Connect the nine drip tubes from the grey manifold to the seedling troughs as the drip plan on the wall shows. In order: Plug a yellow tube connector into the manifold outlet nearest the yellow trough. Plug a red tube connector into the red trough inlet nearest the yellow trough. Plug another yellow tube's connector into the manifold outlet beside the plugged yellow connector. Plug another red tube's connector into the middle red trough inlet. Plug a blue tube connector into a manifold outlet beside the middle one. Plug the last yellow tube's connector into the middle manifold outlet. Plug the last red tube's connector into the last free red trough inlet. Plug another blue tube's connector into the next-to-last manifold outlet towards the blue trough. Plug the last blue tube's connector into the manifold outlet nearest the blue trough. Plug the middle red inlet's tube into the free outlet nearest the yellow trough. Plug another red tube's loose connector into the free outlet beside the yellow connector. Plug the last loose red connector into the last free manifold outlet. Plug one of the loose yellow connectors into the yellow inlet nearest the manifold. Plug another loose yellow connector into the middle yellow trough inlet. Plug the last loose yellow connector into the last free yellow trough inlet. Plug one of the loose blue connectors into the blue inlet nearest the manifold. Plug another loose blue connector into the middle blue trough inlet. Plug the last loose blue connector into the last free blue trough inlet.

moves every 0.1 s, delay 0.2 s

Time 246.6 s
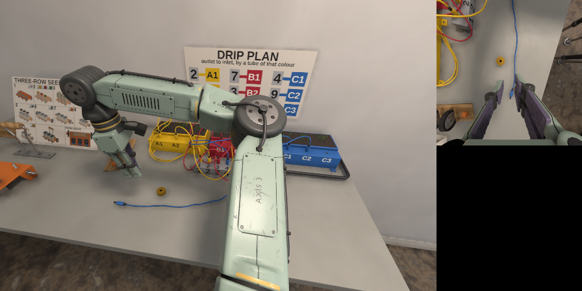C538 R441597352512599500504500400021e520551334 E509538

R475532497501508506500e490524507
R488527500e496516504
R495516501
hold
hold
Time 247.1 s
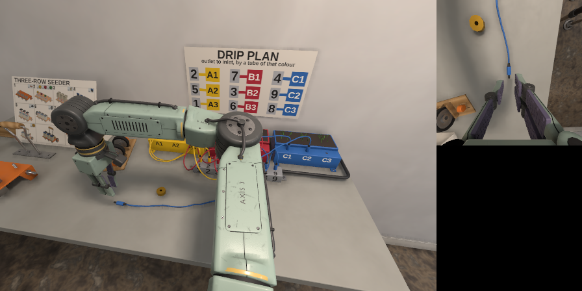C538 R420614349494600501478500402021e513561338 E509538

hold
hold
hold
R512515498500499501500
R522530497500498501500
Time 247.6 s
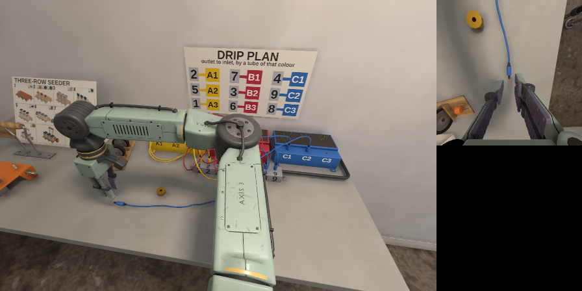C538 R419616349494600501478500402021e513562338 E509538

R517532498
R504526499500499500500e504511501
R498521500e499506501
R498517500
R500510500
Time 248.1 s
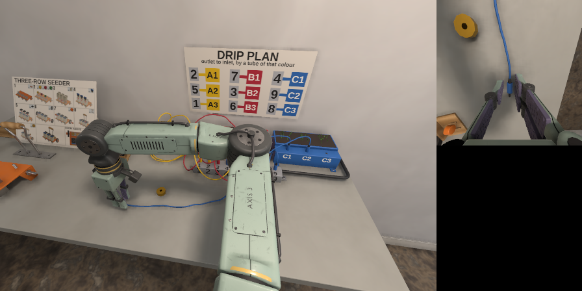C538 R425629349493600501481500402021e520569339 E509538

hold
hold
R500502500500500500479
hold
hold
